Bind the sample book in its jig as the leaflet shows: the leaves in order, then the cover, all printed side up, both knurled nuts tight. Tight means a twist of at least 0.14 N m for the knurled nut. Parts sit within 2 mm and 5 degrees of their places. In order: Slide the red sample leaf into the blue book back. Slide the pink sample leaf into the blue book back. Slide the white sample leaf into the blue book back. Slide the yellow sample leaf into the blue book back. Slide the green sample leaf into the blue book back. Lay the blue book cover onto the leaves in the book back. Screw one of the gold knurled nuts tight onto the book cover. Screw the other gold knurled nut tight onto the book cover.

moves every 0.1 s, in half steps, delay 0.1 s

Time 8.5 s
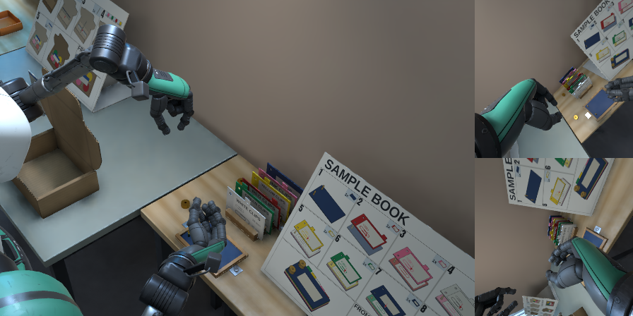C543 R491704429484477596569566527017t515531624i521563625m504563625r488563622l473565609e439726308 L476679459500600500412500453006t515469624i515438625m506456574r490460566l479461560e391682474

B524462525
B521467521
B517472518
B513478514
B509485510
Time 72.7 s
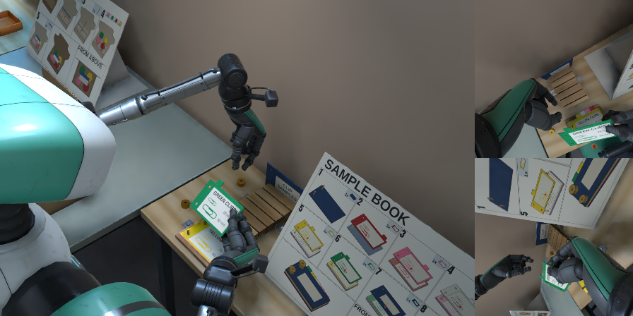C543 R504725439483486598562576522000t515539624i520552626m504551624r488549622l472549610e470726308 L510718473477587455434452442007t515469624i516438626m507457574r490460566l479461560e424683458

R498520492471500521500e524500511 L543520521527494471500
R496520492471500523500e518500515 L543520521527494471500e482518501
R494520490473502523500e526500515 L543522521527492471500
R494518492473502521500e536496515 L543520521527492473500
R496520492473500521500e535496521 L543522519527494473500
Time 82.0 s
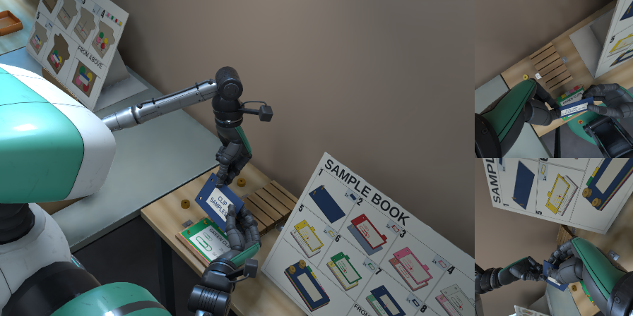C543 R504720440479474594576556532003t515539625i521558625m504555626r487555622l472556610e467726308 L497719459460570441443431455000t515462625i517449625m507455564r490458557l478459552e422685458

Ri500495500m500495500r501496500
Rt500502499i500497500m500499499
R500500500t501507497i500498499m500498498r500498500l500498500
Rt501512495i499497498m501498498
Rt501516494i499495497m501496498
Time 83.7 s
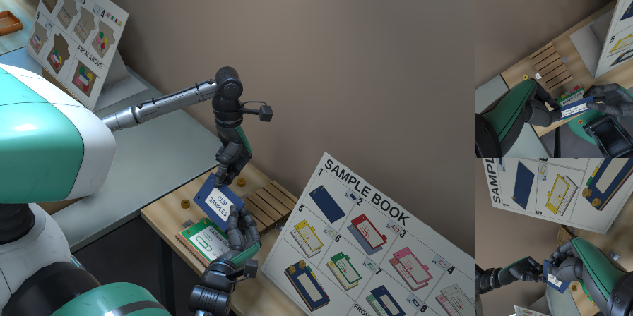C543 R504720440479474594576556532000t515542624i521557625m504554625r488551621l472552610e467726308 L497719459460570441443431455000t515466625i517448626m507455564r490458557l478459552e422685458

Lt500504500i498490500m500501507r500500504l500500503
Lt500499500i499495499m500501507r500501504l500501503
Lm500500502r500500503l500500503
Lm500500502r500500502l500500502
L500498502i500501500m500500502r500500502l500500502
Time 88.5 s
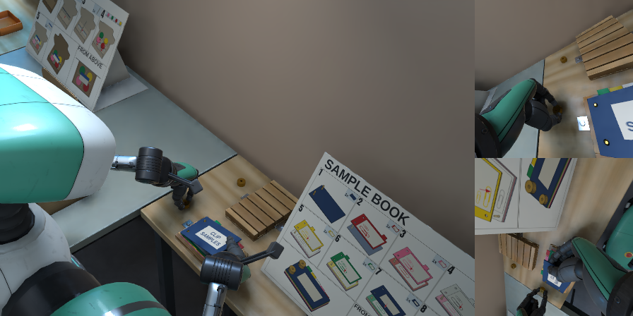C543 R502740435484523596536592484000t515541624i521556625m504554625r488550621l472551610e478726314 L475750474500600500451500413007t514470624i516440625m507456567r491460559l479460553e377696457

R500498502498500500500t500499500i500501500m500501500r500501500l500501500 L502444496500494500500
R500496502492500502500t500499500i500502500m500502500r500502500l500502500 L506442488500484500500
R500496504484500504500t500499500i500503500m500503500r500503500l500503500 L513458478500474500500m500499498r499499499l500499499
R500494506476498507500t500498500i500503500m500503500r500504500l500504500 L517482471500468500500
R502496508470498509500t500492500i500507500m500507500r500509500l500510500 L521500469500464500500
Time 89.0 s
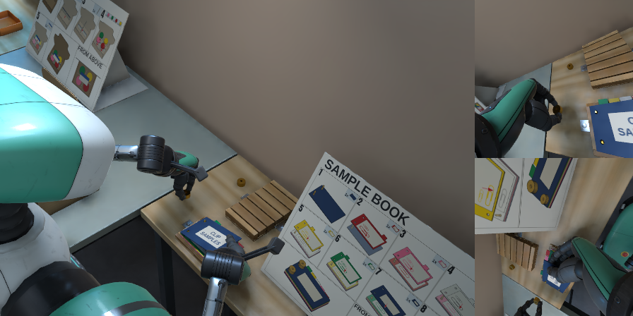C543 R502740435484530594534591477004t515539625i521559625m504556625r488553621l472554610e479726319 L477738471500600500463500407007t514470624i516440625m507456564r490459557l478459552e383698457

R502496508468498509500i500504500r500509500 L521504471500462500500t503487497r500499499
R506500500474498507500i500501500r500507500l500508500 L521504469500462500500
R512504488i500499500m500502500e520494511 L519504469500462502500e561522480
R519508477t500499500 L519504467500462502500e561518478
R525506471r500501500 L519502467500462500500
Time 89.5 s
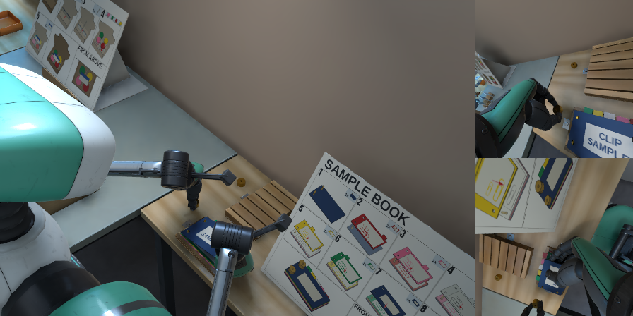C543 R504741435480547586530587460016t515532625i521563625m504563625r488563621l472565610e484724326 L482739464500600500495500400007t515470624i516440625m507455563r490458556l478458551e399704452

R521498473502500504500 L525500465500470498500e556488498
R511488480506502510500e505500478 L521500471500476498500e551432546
R502476486513506518500e511498474 L506502490500482502500e536412563
R494468490519508525500e503502472 L492504504e515444538
R490464494521508527500e489504478 L494502504498496502500e502482512
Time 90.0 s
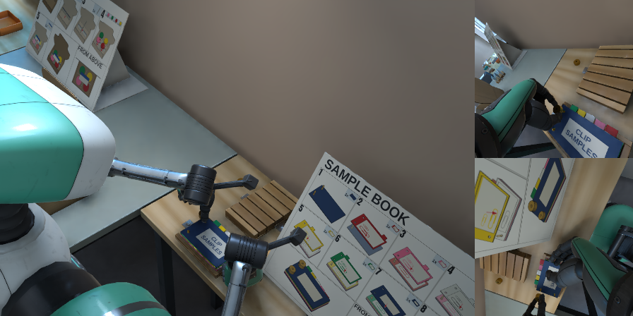C543 R507738429479540589521591465017t515531625i521563625m504563625r488563621l472565610e486724320 L486740458500600501518501402007t515470624i516440625m507455563r490458556l478458551e409693458

R488470494519506523500e482506485
R492480496512504514500
R498492498506502506500
L500498500
hold
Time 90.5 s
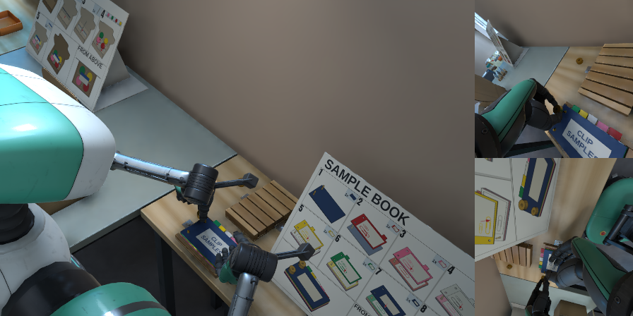C543 R506732429478526594506597475017t515531625i521563625m504563625r488563621l472565610e483725318 L485740458500600500519500402007t515470624i516440625m507455563r490458556l478458551e409693459

hold
hold
R485506520 L508504496
R469512541 L514510492
R462516553 L512512494
R463518551 L504512498
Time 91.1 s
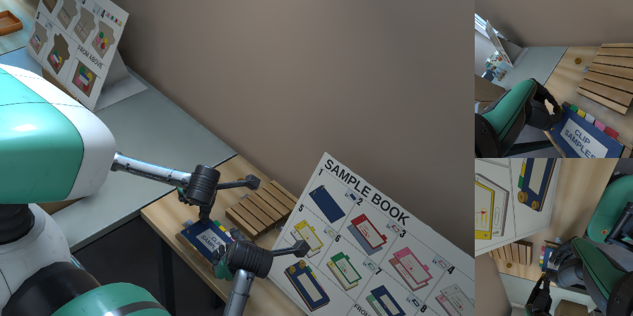C543 R502734434478526594506597475017t515531625i521563625m504563625r488563621l472565610e481725322 L487741457500600500519500402007t515470624i516440625m507455563r490458556l478458551e411694457

R475522535 L500510500
R488524514 L500510498
R496518502 L500506498
hold
hold
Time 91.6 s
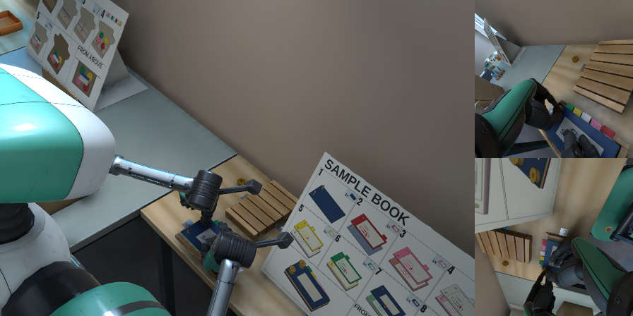C543 R497738440478526594507597475016t515531625i521563625m504561625r488563621l472565610e479725325 L487744457500600500519500402007t516469624i516440625m507455563r490458556l478458551e411694457

R500502500
Rm500503500
Rm499504500
Rm499504501
Rm499505501
L500500500500504500500
L500498498500522500500i502512496r500499500
Rm500504501 L500498498500548500500
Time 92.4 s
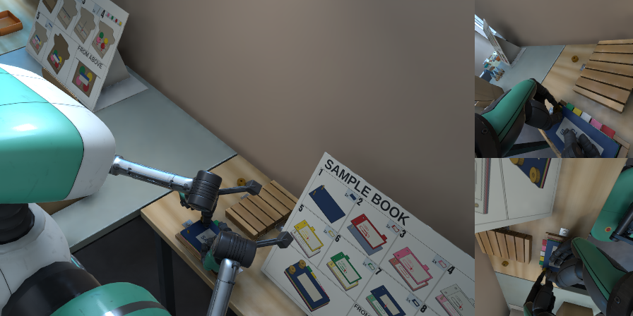C543 R497738440478526594507596474016t515531625i521563625m504562625r488563621l472565610e479725325 L487744457500600500513500401007t516469624i515439625m507455563r490458556l478458551e410694458

Rm500505501 L500498500500578500500e439468536
L500500500500602500500t501490497i502512497
Rm500505501 L500498498500614500500
L500498498498618500500e409446529
L500500498498618500500i502513496
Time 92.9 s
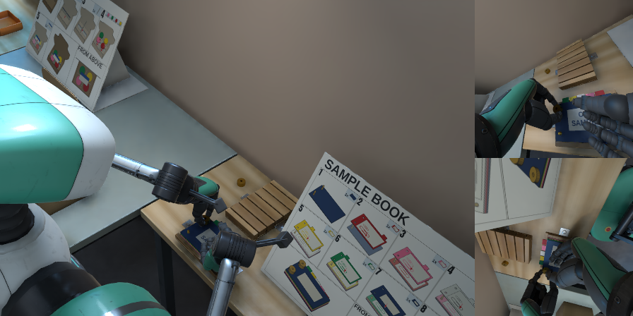C543 R497738440478526594507596474017t515531625i521563625m504563625r488563621l472565610e479725326 L488744457499600501434500425007t516468624i516438626m507455563r490457556l478458551e391684466

Rm500504501 L500500498498616498500
L500500498498604498500e462448515
L498500498498592498500
L500500498498582500500
L500500500498572500500
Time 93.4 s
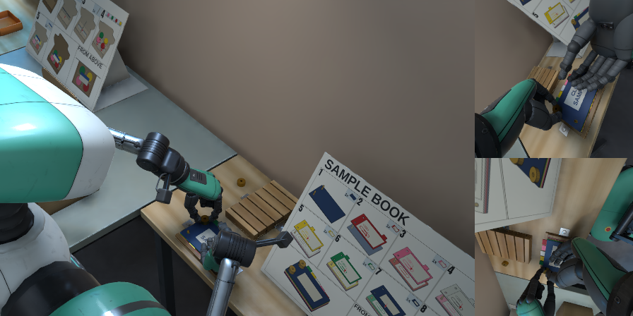C543 R497738440478526594506596474017t515531625i521563625m504563625r488563621l472565610e479725325 L487744457499600501400499504006t515468624i515438626m507455563r490457556l478458551e383673469

L500498500498550500500t501494498i501508497
L500498500498504498500t500498500i500502500
L500500498498462500500t500501500i500499500
L500500498500430500500i500498500e486528490
L500500500500416500500t501502500i500498500e489558480
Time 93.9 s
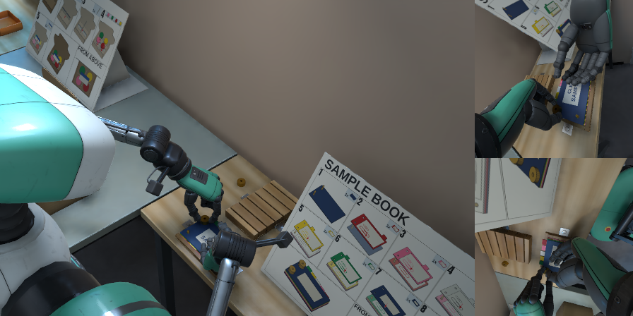C543 R497738440478526594506596474017t515531625i521563625m504563625r488563621l472565610e479725326 L487744456499600500400499500009t515470624i515437626m507455563r490457556l478458551e382674469

L500500502500402500500t501503500i500497500
L502498504502390500500t500504500i500495500m500500502r500501502l500501501
L504498504502382498500t500502500i500496499m500503504r500500504l500502504
L504498504502380498500t500499500i500501499m499501509r500502506l501502508
L502498504502380500500t500495500i500506499m499500509r500502508
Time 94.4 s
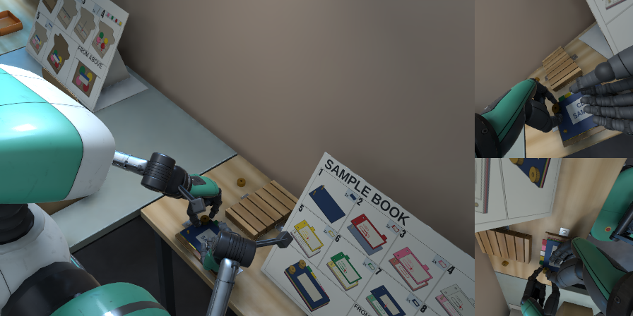C543 R497738440478526594506596474017t515531625i521563625m504563625r488563621l472565610e479725326 L487744456500600498440499420013t516473624i515432625m507458567r490458560l478460555e391689464

Rm500503500 L502496502502380502500i500505500
L502498502504394502500t499496500i500504500
L500498500504416502500t499496500i500504500
L500498502502460500500t500501500i500501500m500500501
L500500502502512500500t501497499i500504499r500500499
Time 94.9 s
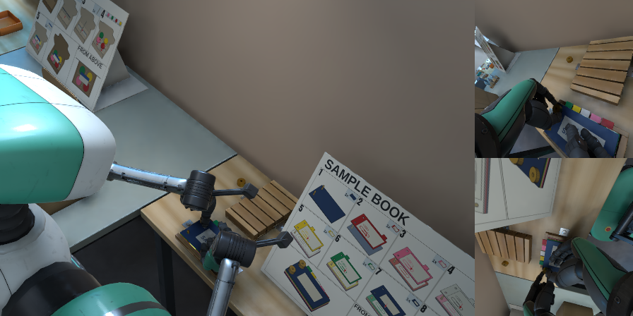C543 R497738440478526594506596474017t515531625i521563625m504562625r488563621l472565610e479725326 L488744456500600499513499401007t514469625i515436626m506456574r490460566l479461559e408699454

Rm500504501 L500500502502560500500t502492497i501509497m500500497r500500497l500500498e453474531
L500500500502592500500t502488497i502511497
L500498500500610500500t501490497r500500497l501500497
L500498500500618500500t500490497m500500497r500500497e405444539
L500498500498618500500m500500497l501500498
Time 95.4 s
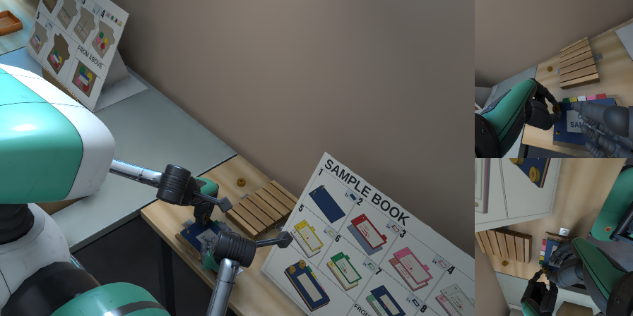C543 R497738440478526594506596474017t515531625i521563625m504563625r488563621l472565610e479725326 L488744456499600501440500420006t516467624i516438625m506456571r490460562l479461556e391690463

L500500500498618500500m500500497r500500497l500500498
L500500498498610498500m500500497l500500498e453444519
L500498500498598498500m500500497r500500497l500500498
L500498500498588498500
Rm499504501 L502498500498578498500i501511496m500500497r499499498l500499498
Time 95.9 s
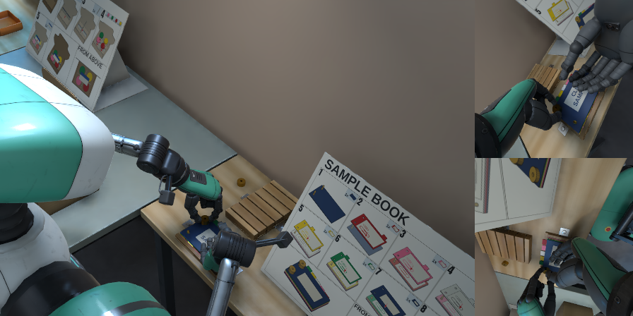C543 R497738440478526594506596474017t515531625i521563625m504563625r488563621l472565610e479725325 L487744456499600501400499499006t515467624i516438625m506456566r491460558l479460553e382677468

L502498500498564498500
L502498500498540498500
Li502510497m500499499r500499499l500499499e506492504
hold
Rm500503501 L500498500500500500500
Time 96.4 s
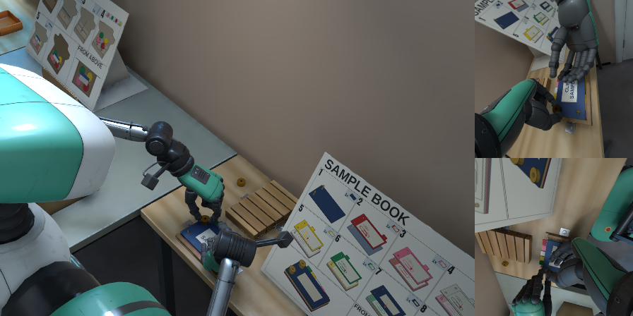C543 R497738440478527594507596474017t515531625i521563625m504563626r488563621l472565610e479725326 L487744457500600500404500529006t515468624i516438625m506455563r490459557l478459552e383675469

L500498500500498500500t500492498i501508498r500499499
L500498500500480500500t500497499i500503499r500499500
L500500498500456500500t500501500i500499500r500501500
Rm500503500 L500500498500432500500t500501500r500501501e484528488
L500500498500418500500t501502500i500498500e487558476
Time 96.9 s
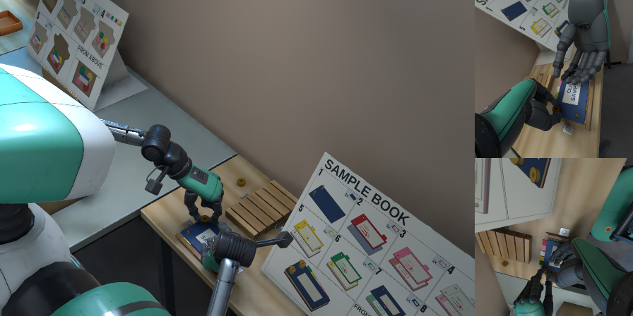C543 R497738440478526594507596474017t515531625i521563625m504563626r488563621l472565610e479725325 L487744456500600500400500503009t514470624i516437625m506455563r490459557l478459551e381677468

L500500500500404500500t501502500i500498500e499576468
L500500504502392500500i500498500
Rm500503500 L500500504502384500500
L502498502502382500500t500501500m500500501l500500501
L502500502502380500500t500496500i500504500m500501511r500501509l501502508
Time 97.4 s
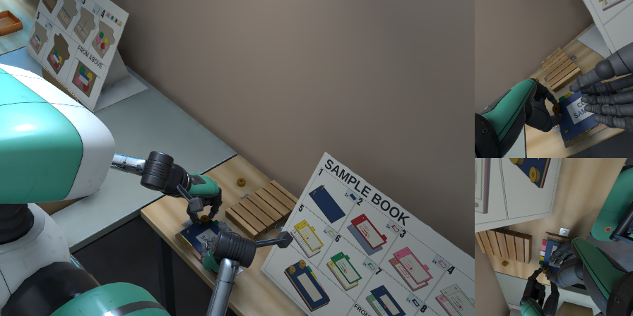C543 R497738440478526594507596474016t515531625i521563625m504562625r488563621l472565610e479725325 L488744456501600499438500422012t515472624i516434625m506455563r490459557l478459552e388694460

L500500500502380502500e601552455
Rm500504501 L500500500500392504500
L500500500500414504500t500502500i500504500
L500502500502454502500t501497499i500503499
Rm500504501 L498502498502504502500t502492498i501507498m500500498r500499498l500500498
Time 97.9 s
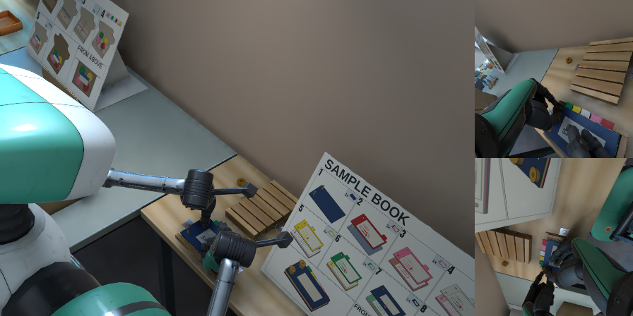C543 R497738440478526594506596474016t515531625i521563625m504562625r488563621l472565610e479725326 L488743457501600500513500401009t514471624i516438626m506456574r490460566l479461559e408703450

L498502500500552502500t502489497i501508497m500500497r500500497
Rm500505501 L498500500500588502500t501494499i500505499m500500497l500500497e427466544
L498500500500608502500t500494498i501506498m500500497r500500497
L498500500500616500500t499492498i501507498m500500497r500500497l501499498
Rm500504501 L500500500500618500500t498491498i501508498m500500497r500500497l501499498e411440539
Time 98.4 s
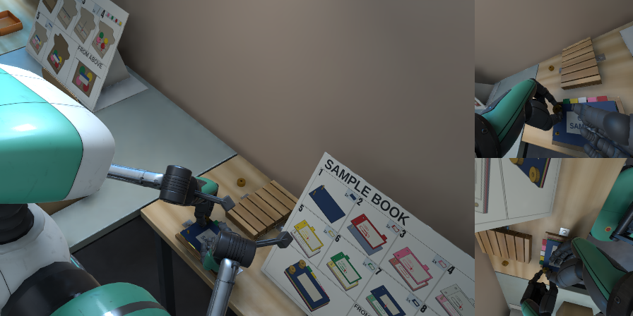C543 R497738440478526594506596475017t515531625i521563625m504563625r488563621l472565610e479725325 L488744456499600500444500417007t517469624i516438625m507456570r490460562l479460556e391696459

L500500498500620500500t498490497i501509497m500500497r500500497l500499498
L498500500498614500500i502510497m500500497l500500498
L498502500498604498500m500500497r500499497l500500498e471444525
Rm500503500 L500500502498594498500m500500497l500499498
L500500502498580498500
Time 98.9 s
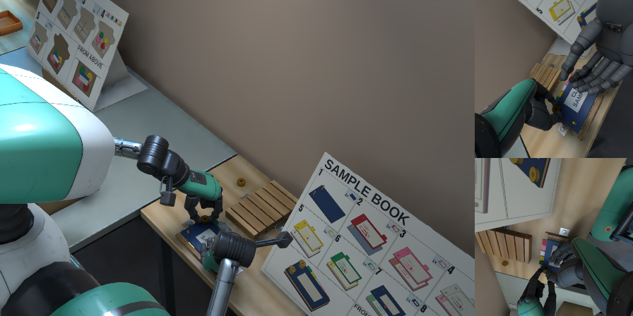C543 R497738440478526594506596474017t515531625i521563625m504563625r488563621l472565610e479726326 L487744456499600501400499497006t515468624i516438625m507456565r491459558l479459553e381681466

L502500502498566498500t500493498i501509497m500500498
L502500502498524498500t500497499i500504499m500499500
L500500500498478500500t499500500i500499500m500500501r500500501l500501501
L500500500498438500500t499500500i500498500e486522488
L500500500500416500500t500501500i500498500e489550474
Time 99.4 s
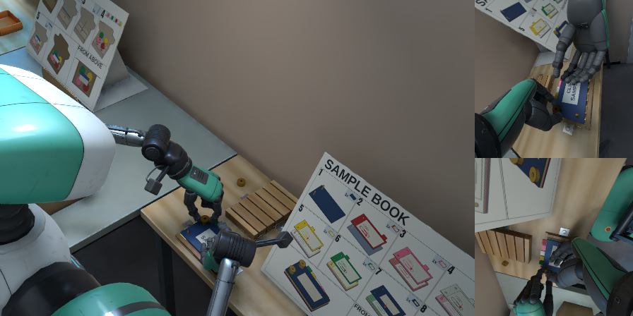C543 R497738440478526594506596474017t515531625i521563625m504562625r488563621l472565610e479726326 L487744456500600500400500504009t515470624i516436625m507455565r491459558l478459553e380681466

L502500500500402500500t501502500i500498500
L502500502502390500500
L502500502502384500500t500501500i500499500
Rm499504501 L502498502502382500500t500501500i500498500m500501504r500500502l501501502
L502498502502382500500t500496500i500504500m499501510r499501508l501501507
